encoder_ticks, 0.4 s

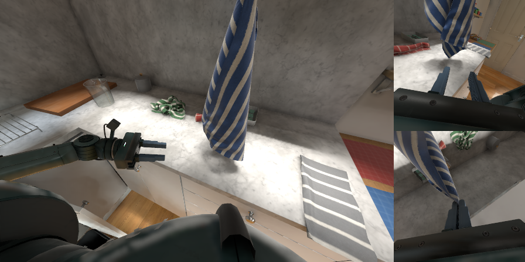R joints 137 17 -78 81 92 -91 -93, 460 -5 1445, 74 21 -64, 11 90 42, 2. L joints -22 81 -2 125 160 -36 -101, 353 184 1026, 28 -94 -18, -96 -29 -1, 40. Torso joints 424. Base. Head 12 42. Camera 111 17 1359, 73 15 -67, 21 -98 0
3612,2244,1166,2968,3091,1017,987,2,1793,2970,2029,3471,3874,1634,904,40,424,0,0,2048,2184,2526

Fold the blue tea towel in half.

3648,2173,1112,2891,3065,932,957,0,1793,2970,2029,3471,3874,1634,904,40,424,0,0,2048,2186,2526
